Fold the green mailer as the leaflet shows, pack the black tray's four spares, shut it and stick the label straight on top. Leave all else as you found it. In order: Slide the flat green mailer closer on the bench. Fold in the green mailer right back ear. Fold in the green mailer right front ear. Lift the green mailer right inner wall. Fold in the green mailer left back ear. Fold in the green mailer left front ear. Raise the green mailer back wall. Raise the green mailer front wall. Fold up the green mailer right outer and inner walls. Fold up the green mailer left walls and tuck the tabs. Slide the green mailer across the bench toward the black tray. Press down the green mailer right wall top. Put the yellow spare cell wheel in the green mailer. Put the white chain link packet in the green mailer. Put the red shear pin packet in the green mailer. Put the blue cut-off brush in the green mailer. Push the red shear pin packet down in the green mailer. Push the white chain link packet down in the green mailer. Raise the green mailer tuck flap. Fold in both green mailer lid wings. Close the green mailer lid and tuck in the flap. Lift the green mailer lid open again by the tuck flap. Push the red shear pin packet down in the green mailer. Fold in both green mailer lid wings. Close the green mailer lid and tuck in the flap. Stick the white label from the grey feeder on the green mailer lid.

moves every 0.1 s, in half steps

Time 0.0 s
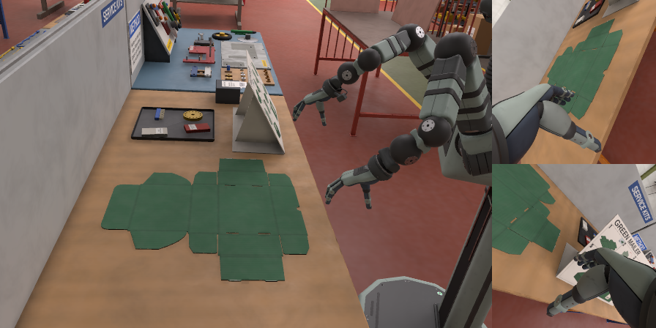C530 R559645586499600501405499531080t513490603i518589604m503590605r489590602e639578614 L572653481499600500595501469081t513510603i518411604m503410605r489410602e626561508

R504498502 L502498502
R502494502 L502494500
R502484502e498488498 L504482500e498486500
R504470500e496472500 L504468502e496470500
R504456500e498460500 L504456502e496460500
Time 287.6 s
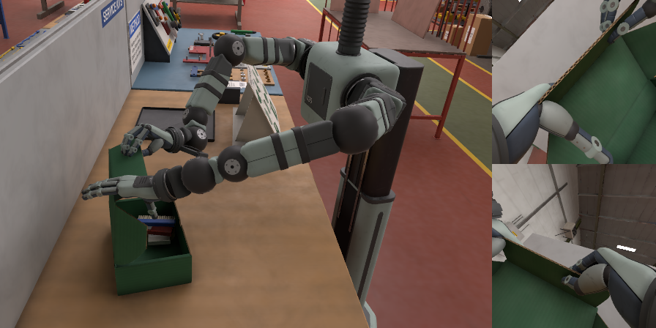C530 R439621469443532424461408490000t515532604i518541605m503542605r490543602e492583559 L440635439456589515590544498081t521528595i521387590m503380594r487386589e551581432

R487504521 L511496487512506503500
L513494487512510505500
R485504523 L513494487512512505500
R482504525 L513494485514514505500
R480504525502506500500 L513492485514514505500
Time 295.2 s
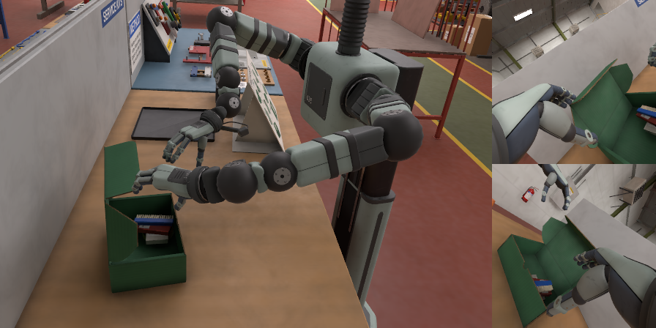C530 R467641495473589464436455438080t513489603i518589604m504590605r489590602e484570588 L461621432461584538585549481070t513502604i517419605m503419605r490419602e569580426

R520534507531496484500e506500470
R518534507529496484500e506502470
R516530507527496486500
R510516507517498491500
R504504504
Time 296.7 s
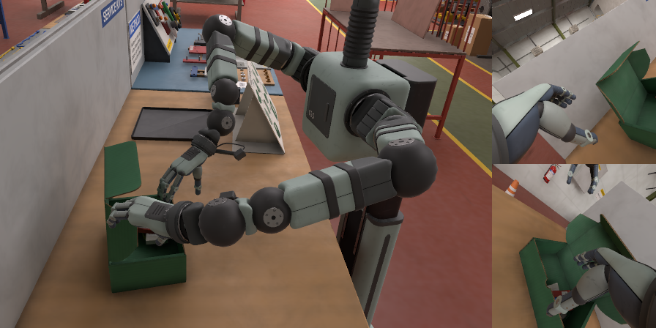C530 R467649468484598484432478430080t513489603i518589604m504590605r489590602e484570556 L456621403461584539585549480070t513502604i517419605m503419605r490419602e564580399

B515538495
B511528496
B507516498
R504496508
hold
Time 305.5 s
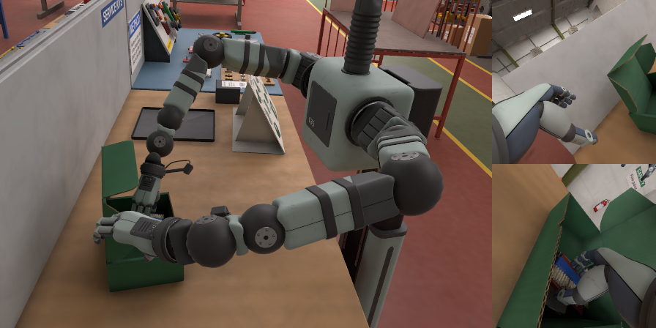C530 R444676478490599497482495402051t513508605i518572606m503571605r489567602e478583553 L454621394462584539585549479070t513502604i517419605m503419605r490419602e561580385

R507500488r500499500
R507500490i500497500
R504498494
hold
hold
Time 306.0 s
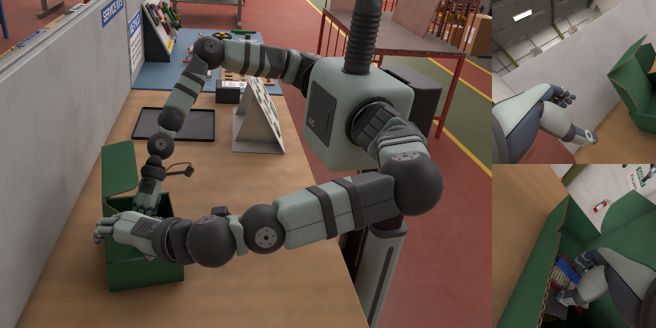C530 R444676475490599497482495402051t513508604i518572606m503571605r489567602e478583551 L454621394462584539585549479070t513502604i517419605m503419605r490419602e561580385

hold
Rt500504500i500499500m500498500
Rt500501500i500500501m500499500
Rt500499500i500501500m500501500r500501500
hold
Rt500499500i500501500m500501500r500502500
Rt500499500i500502500m500502500r500503500
Rt500495500i500505500m500505500r500506500
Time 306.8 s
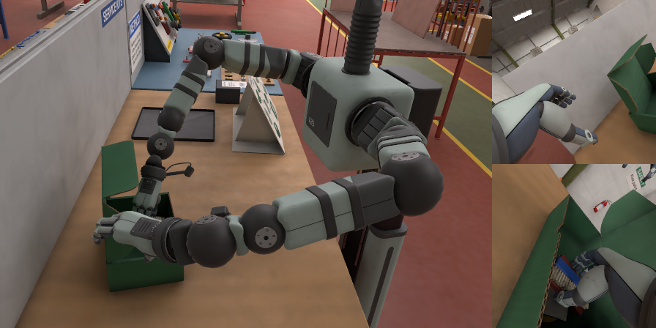C530 R444676475490599497482495402055t513506604i518574606m503573606r489569602e478583551 L454621394462584539585549479070t513502604i517419605m503419605r490419602e561580385

Rt500492500i500508500m500508500r500512500
Rt500490500i500510500m500510500r500514500
hold
Ri500502500
hold
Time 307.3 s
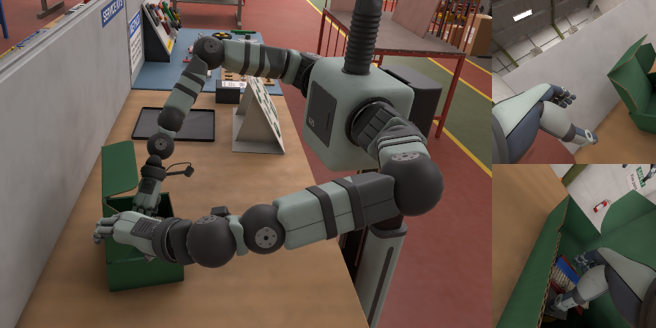C530 R444676475490599497482495402077t513495604i518585606m503584606r489584602e478583551 L454621394462584539585549479070t513502604i517419605m503419605r490419602e561580385

hold
hold
R502490502
R502474502
R502460504
R504456504e503478510
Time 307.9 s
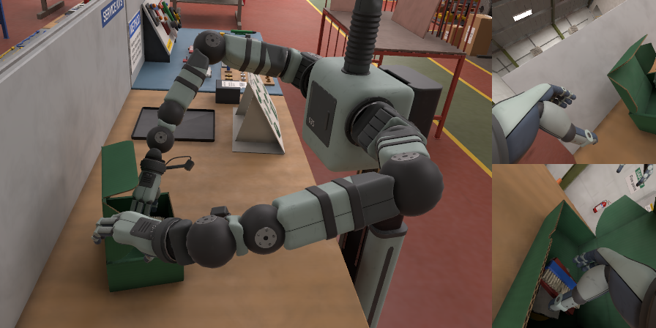C530 R444671475490599497482495402077t513495604i518584606m503584606r489584602e478580552 L454621394462584539585549479070t513502604i517419605m503419605r490419602e561580385

R506450506e505472514
R507444510e509464517
R509442513e511462517
R511448513e511466517
R509462511e507476510
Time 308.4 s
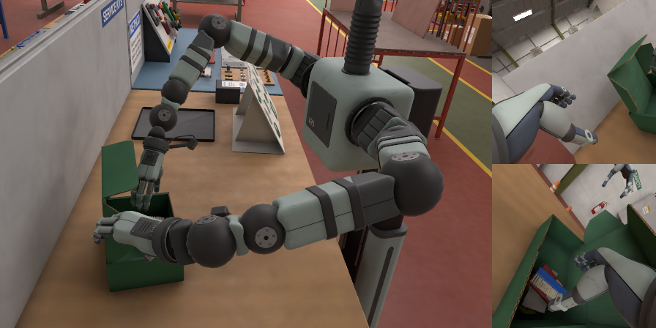C530 R446656478490599497482495402077t513495604i518584606m503584606r489584602e481570557 L454621394462584539585549479070t513502604i517419605m503419605r490419602e561580385

R504482506e502492502
Re500502498
hold
hold
hold
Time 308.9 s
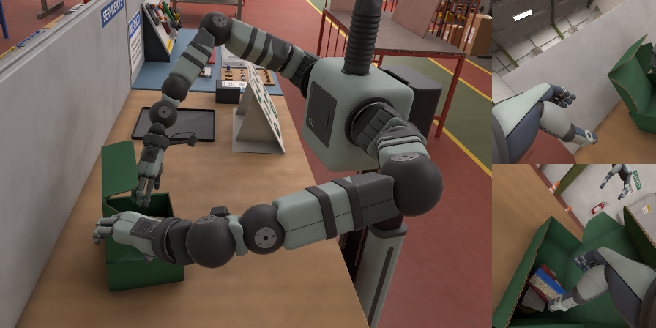C530 R446655478490599497482495402077t513495604i518584606m503584606r489584602e481568558 L454621394462584539585549479070t513502604i517419605m503419605r490419602e561580385

R519482519 Lt500502500i500499500m500498500r500499500
R536466538500500502500 Lt500504500i500496500m500496500r500497500
R535454558494506504500 Li500497500r500497500
R524450572486512505500
R502458570478516507500
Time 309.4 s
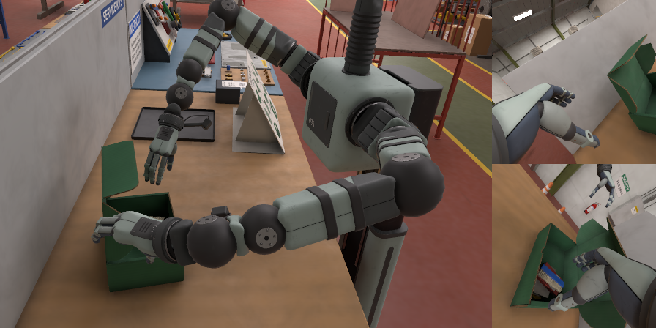C530 R452646489487599492478490403077t513495604i518584606m503584606r489584602e486561572 L454621394462584539585549479077t512506604i517416605m503416605r490416602e562580385

R480470563473520508500
R470476558471522510500
R469478556471522510500
R467478554471520510500e520546575
R465478550471520510500 L502498506
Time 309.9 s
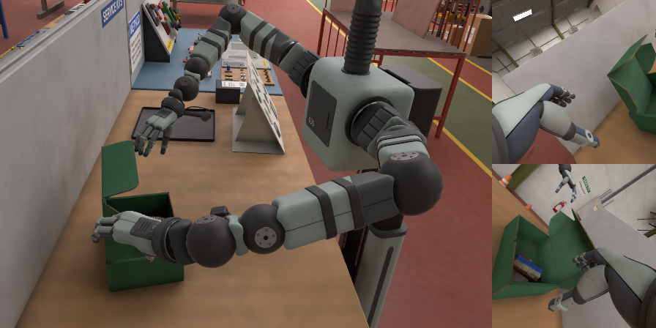C530 R444639504475592471462463415077t513495604i518584606m503584606r489584602e493569596 L454621394462584539585549479077t512506604i517416605m503416605r490416602e561580385

R455478541471522510500 L491504521496496506500
R446478529471522510500 L476512541493492514500
R429480508471522510500 L462520558489490519500
R415480489473522510500 L454524569487488523500
R410482471475520509500 L450526573486486525500
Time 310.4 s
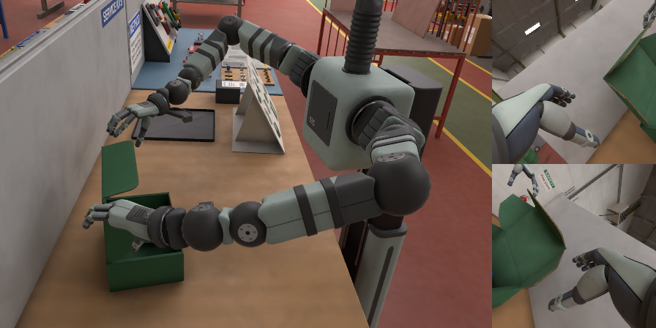C530 R423632508457577454451437440077t513495604i518584606m503584606r489584602e492578600 L444625408446579528578560481077t512506604i517416605m503416605r490416602e557581386

R418484457480516507500 L452524573486486525500
R447490447488510505500 L460520562489488521500
R477494445 L473514546491492515500
R496496466 L488504525495496510500
L499498510
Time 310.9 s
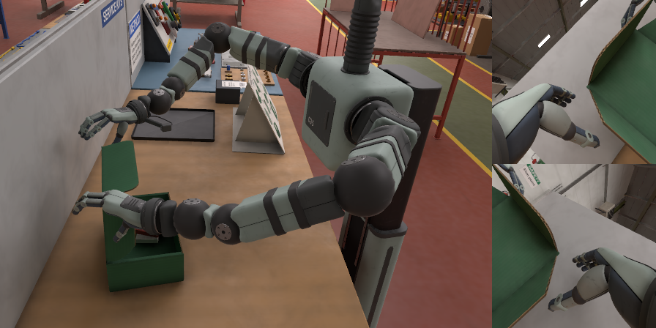C530 R413630496452572451449431448077t513495604i518584606m503584606r489584602e483581586 L435630420433572518570569482077t512506604i517416605m503416605r490416602e547584389

L504498502
hold
hold
R502500500
L500500498
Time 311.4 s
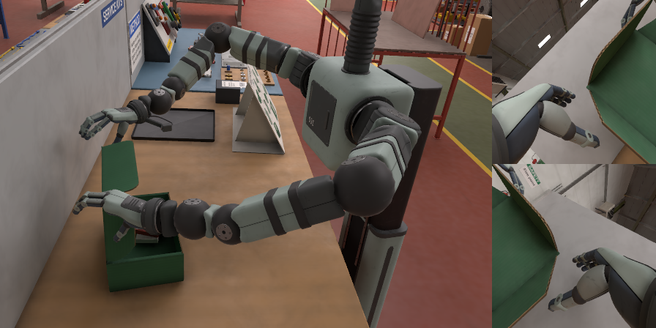C530 R413630496452572451449431448077t513495604i518584606m503584606r489584602e483581586 L435630420433572518570570482077t512506604i517416605m503416605r490416602e547585389

L500500498
hold
R502498502
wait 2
R511498491e496508494 L505498516
R521498479500498500500 L508498533500498500500
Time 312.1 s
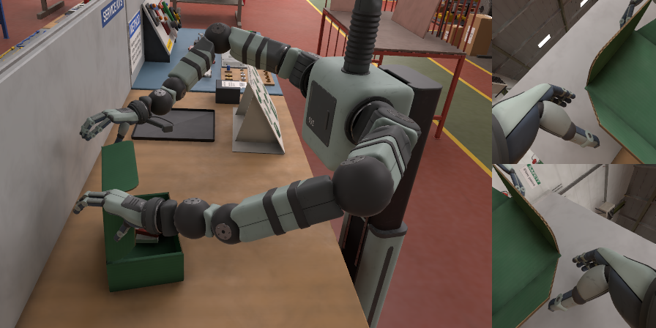C530 R414630495452572451449431448077t513495604i518584606m503584606r489584602e483581586 L435630421433572518570569482077t512506604i517416605m503416605r490416602e546585390

R524498473500494500500 L508498539500500500500
R522498469500492500500 L506498540498506500500
R518502467502488498500 L500500540498512498500
R514502465502484498500 L494502538500516496500e479502511
R512500467502480498500 L492502536500518496500e475504513
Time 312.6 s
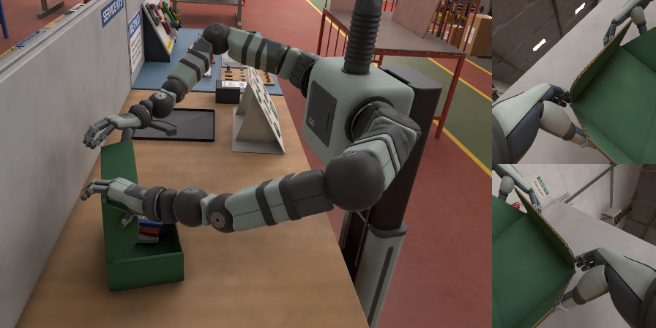C530 R419631485458573446455432442078t512494604i518584606m503584606r489584602e482581581 L435630432436573523569568475078t512506604i517416605m503416605r490416602e543584391

R514500471502482498500 L494502532498518496500e475504513
R509500483502490498500 L497498522498512498500
R504500494500496500500 Lt502499501
hold
Rt503502501 Lt503498501
R504500500 L502500502
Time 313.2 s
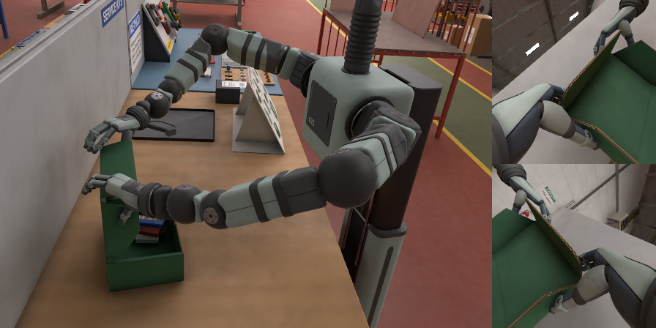C530 R420631482463574444459433438078t511493604i518584606m503584606r489584602e481581579 L434630436439575527568567470079t511507604i517416605m503416605r490416602e541584393

R510502497t504502501 L508502508t503497501
R516504495498498500500t504503501 L513506513502502502500t503497501
R526508500t504503501 L523508515502504502500
R536512506498496502500 L533512514502504502500t504498500
R540514508496494502500t504503501 L537514514502506504500t504498500
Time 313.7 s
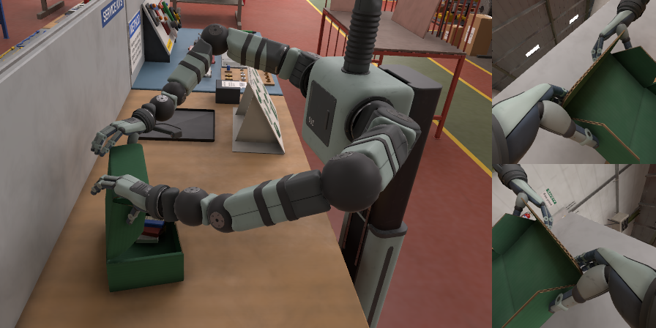C530 R424632482464574444460433438078t512494604i518584606m503584606r489584602e481581580 L438632438439574528567567469077t512506605i517416605m503416605r490416602e543585391

R540516508496492502500 L535514514502508504500
R535516510496492502500 L533516514502508502500
R533516510496492502500 L531516512502506502500
R522510505 L520508507500504502500
hold
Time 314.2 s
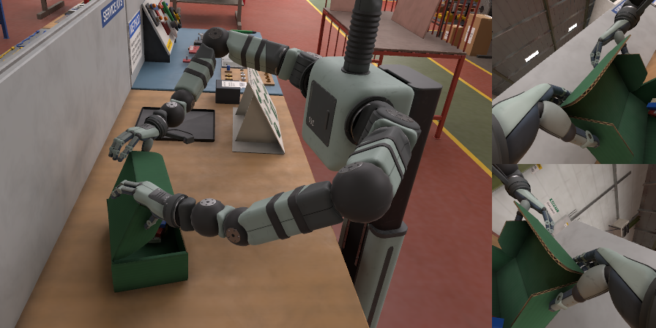C530 R433637484466572439466430437077t512495605i518584606m503584606r489584602e482584584 L446637441439572533563569465077t513506604i517416605m503416605r490416602e547587389

Rt504502501
L502498502502500500500t503498501
L502498502
Rt504501500
R506504500500498500500 L506504502500500500500
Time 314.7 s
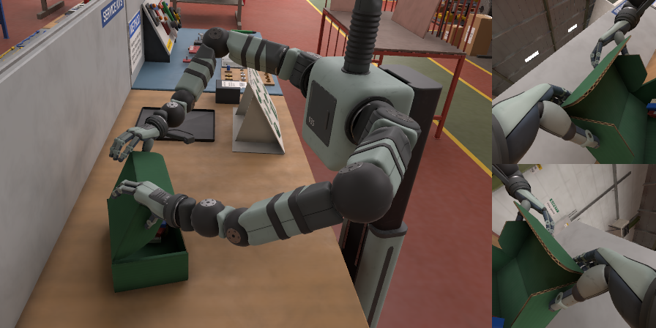C530 R433637484467572439466430437077t512495605i518584606m503584606r489584602e482584584 L447637441439572533563570465078t513506604i517416605m503416605r490416602e547587389

R516516501502492498500 L516516505498504496500
R524526501506490496500t504501500e498510498 L522526507496506494500
R524532501510488495500e498508498 L522532507494506492500
R522532503514488493500 L522532507493508488500
R520530507519490491500 L522530505489510481500
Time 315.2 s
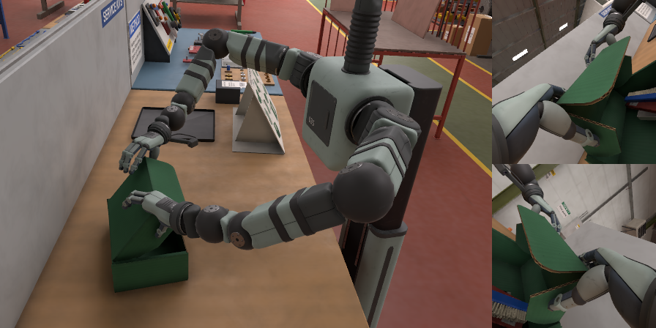C530 R438644485475578442469437429077t514494604i518584606m503584606r489584602e482585584 L451644442446577533565563459077t513505605i517416605m503416605r490416602e547587389

R519524511521494491500 L526522502487506479500
R523510519523498489500 L530508500487502479500
R527494522525504489500t501501501 L534496498487496477500
R531482518525510489500 L536482504487490477500t501499500
R535478514523514489500t499500500i500499499 L535476510487486479500t499501500
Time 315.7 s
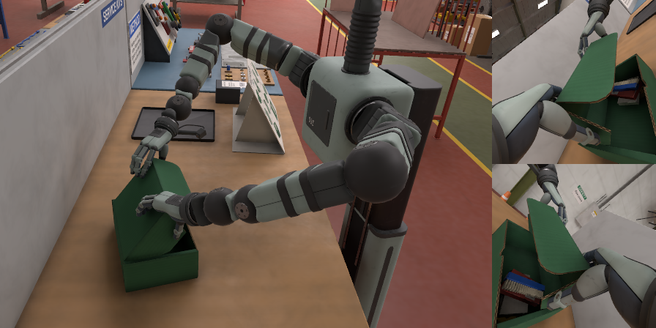C530 R446646490484591463462459417077t516495605i518585606m503584606r489584602e484574584 L461645442465591521578541453076t515504605i517416605m503416605r490416602e550578389

R535478510523516489500t497500500i500499499 L533474514487484479500t498502500e510460509
R530482504523518489500i500499499 L525480516489482479500e495462516
R520488495521522487500t498499500i500502498 L515486517491478477500t498500500
R515496489521524485500i500504498 L505492518491476475500t499500500
R513498487521524485500i501504497 L501494522491474475500
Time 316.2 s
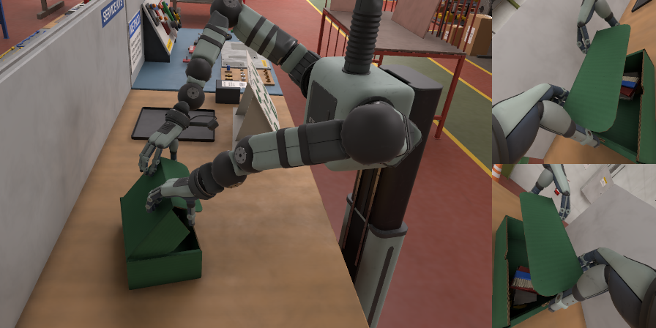C530 R452642489490598484442481421076t512494605i517583606m503584606r489584602e487560575 L466642446483598507593518468078t512506605i517416605m503416605r490416602e548566395

R513498487521524485500i501505497 L501496522491474477500
R513496485519524487500t502503501i501502499m500499500r500498500 L503494522493476480500
R513494485513520491500t508512503i500497502m500498500r500496500 L501492524495480484500t506495502i500502501m500501500r500502500
R511494487506512494500t508520505i500492503m500496500 L501494520t512486504i500506501m500503500r500505500
R509496490t509526505i500488503m500494500 L499498516500496498500t515477506i500510502m500505501r500505500
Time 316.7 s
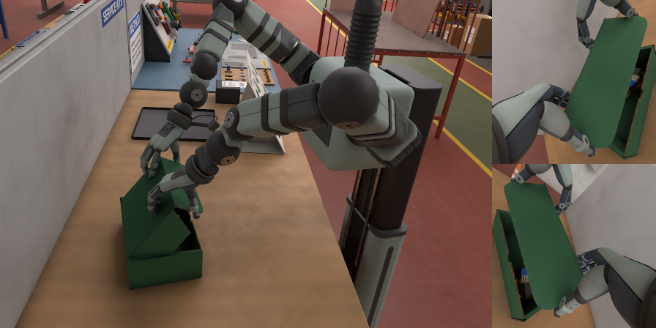C530 R454642488497600498428497430076t502495603i517585606m503581606r489581602e490553562 L467641448496600500598504483079t503509602i517416606m503417605r490419602e539556406

Lm500505500
Rt512514503i500493502m500499500 L499498510t516480504i499509501
Rt504499500i500499500r500498500 Lt501492501i500505500r500502500
Rt499492498i501502499m500502500 Lt493505499i501500500m500499500
R502498502t498495499i501501500m500501500r500499500 L504500500t495505499m500499500
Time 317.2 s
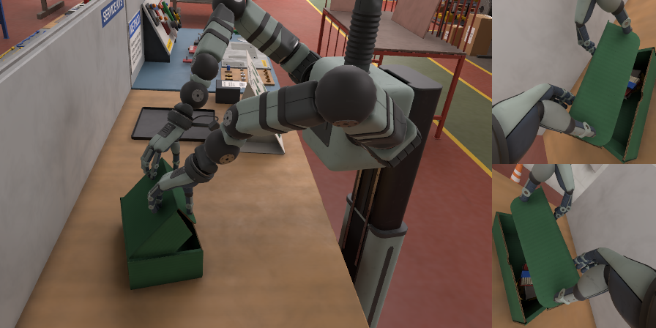C530 R454642487497600498428497431062t510505606i517580607m503579606r489579602e490552561 L466641449496600501599504483060t513495607i517423607m503421605r490422602e538556407

R499498510t500502500m500499500r500501500 L507500490t501500500i501500500r500499500
R497498520t501506501i499499500m500499500r500502500 L509498483t505496501i499500500r500498500
R495494524t502498500i499503499m500504500r500506500 L509494479t504497501
R493490522t501496500 L507492478500500498500i499500500m500499500r500498500
R495486520500506498500 L507486482500494496500t499500500i500499500m500498500r500498500
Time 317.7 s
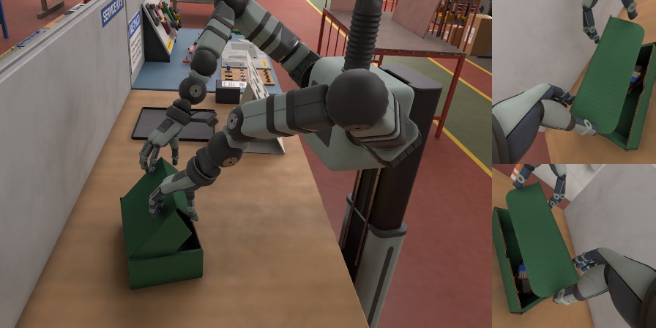C530 R453641491497600498428497431064t512505606i517583606m503582606r489584602e491552565 L468640445497600501599503483060t518494607i516422607m503420605r490420602e542556404

R499484516502514494500t500493500i500503500m500504500r500502500e504496506 L507484488500486494500t499501500i500498500m500498500r500497500
R503484510505520490500t501492499 L508484498500480492500r500498500
R506488502505522490500t501492499 L506486508501476490500
R509494487504516494500t501494499 L501494520500484492500
R512500475 L494500532500494496500
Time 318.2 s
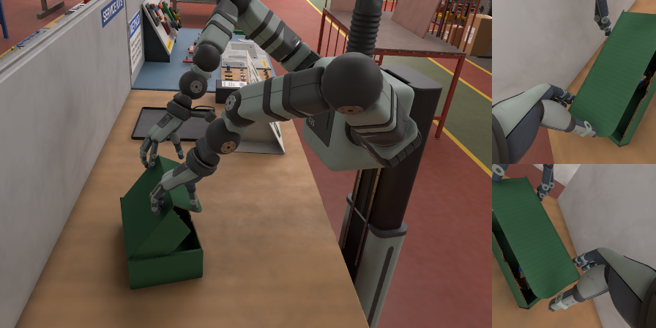C530 R453638492504600501418504443077t512495605i517584606m503586606r489586602e492549562 L469637445504600501600496500063t517495607i516420606m503419605r490418602e540552409

R512504469 L492502534
R512502473500502500500t500499500 L494502530i500501501
R509500485 L497502520
Ri501502499 Li501502501
Lt501498500i501503501
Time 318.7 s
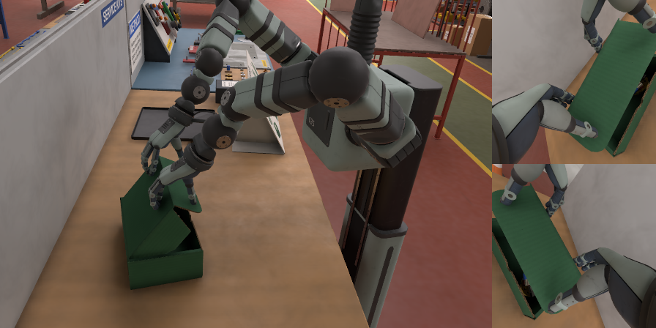C530 R455638486504600501417504444079t513493604i517583606m503586606r489586602e492549556 L467638451504600502600496500064t516496607i516419607m503419605r490418602e536551414

hold
Ri500503499 Lt501498500
hold
R500500502 Li501503500
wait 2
Lt500498501
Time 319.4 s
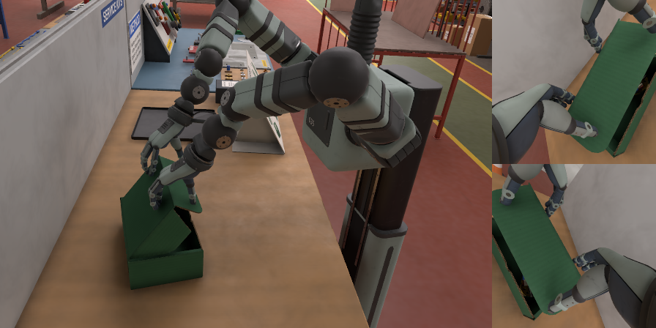C530 R455639486504600501417504444079t513493604i517583606m503586606r489586602e492550556 L467638451504600502600496500063t517495607i516421606m503419605r490418602e536551413

Li501502501
Rt500501500i500504499r500501500 Lt498500500i501501501r500501500
R502500502498498504500t500504500i500501499m500497499r500497500 L504500502498500506500t495511498i502496499m500504500r500504500
R504506502495496512500t500505500i500497499m500494499r500493500 L504506502495502512500t495512497i501494498m500505500r500505500
R504510504495494518500t500505500i500492500m500495500r500490500 L504510502495504516500i501493498m500505500r500505500
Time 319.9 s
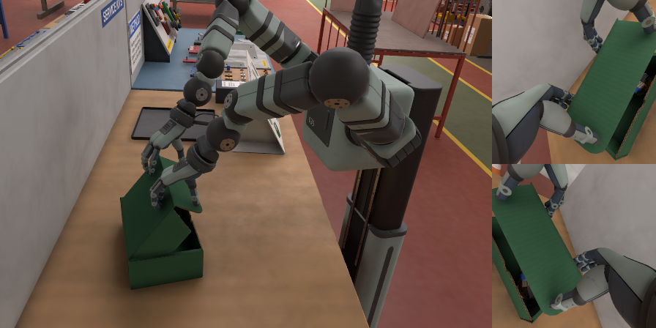C530 R455640487498600499418498442072t513497604i517582605m503582605r489581603e492550556 L467639451499600500600501499071t513504605i517418606m503422605r490422602e536551413

R504508502495494518500t500505500i500496500m500494500r500496500 L506510502495504518500t499496501i500498500m500501500r500501500
R506512502493496522500t500505500i500501500m500495500r500496500 L508512502493504524500m500499500r500499500e495518488
R510518505490496529500t500508501i500496501m500498500r500497500 L510518503488504529500t500492501i500503501m500501500r499500500
R512522505490496533500t500508501i500493501m500498501 L510522505488504533500m500501500
R510522503490498535500t500507500m500499500r500496500 L510522505488504535500t500498500m500502500r500501500
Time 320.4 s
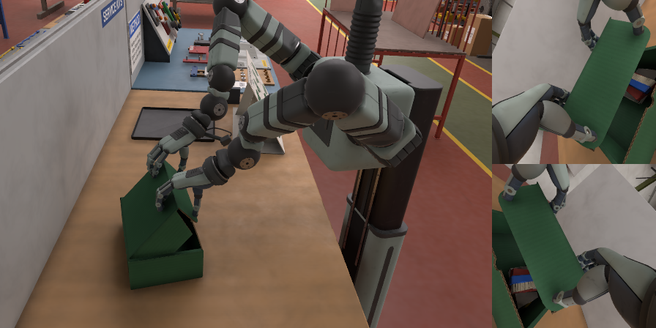C530 R456643487476597492424476440061t513504605i517579606m503577605r489575602e490552555 L468643451476597493597524495066t513499606i518418606m503423605r489423602e534555411

R508522502490498535500t500505500i500494500 L508520504488504535500t500499500
R510524505490496533500m500499500 L508520504488504533500t500498500
R508522504492496528500t500505500i500495500m500498500r500497500 L510520509488504527500i500501500e476530503
R504514502495498520500t500505500i500495500m500497500 L508514508493502520500t500497500i500502500e472500530
R504510502495500516500t500505500 L504510504495502516500t500496500i500502500m500501500r500501500e467480556
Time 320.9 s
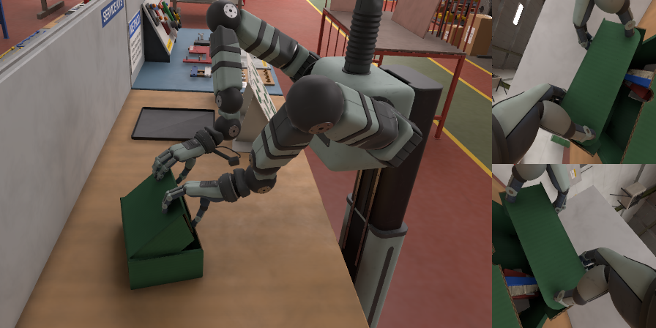C530 R457648487451585484436451440055t513507605i517575605m503574605r489571602e487559548 L469648452450585485587548488062t513496606i517419607m503424605r489423602e528562412

R504510504497500514500t501506500i500496500m500498500r500498500 L506514508495502512500t500495500i500504500m500502500r500502500e448470607
R502510502497498514500i500495500m500498500r500498500 L506510504495502512500t500494500i500505501m500503500e432470658
R502506502497500512500t500505500i500497500r500498500 L500496500495500512500t500494500i500506501m500504500r500502500
R502502502498500506500t499503500r500498500 L498490498498500508500t500494499i500506500r500502500
Rt499501500i500499500 Lt500496500m500503500r500502500
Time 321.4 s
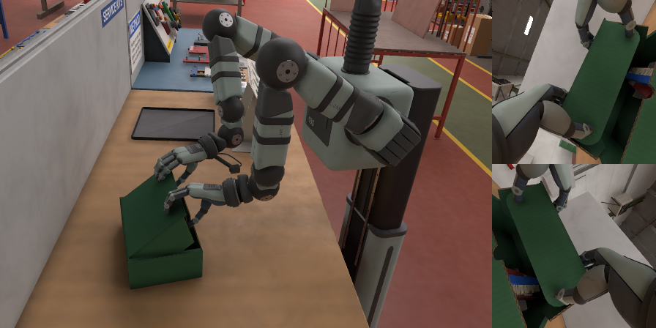C530 R457650488442579481442443442051t513509605i518574605m503571605r489568603e485564545 L469649452442579481582556485050t513489606i517425607m503428605r489426602e517556442

Rt499499500 Lt500502499i500500499r500503500
Lt500500499i500502499m500504500r500505500
Rt500499500m500501500
L502500502t499497500i500504500m500504500r500505500
Rt500499500i501499500 Lt499495500i500505500m500505500r500505500
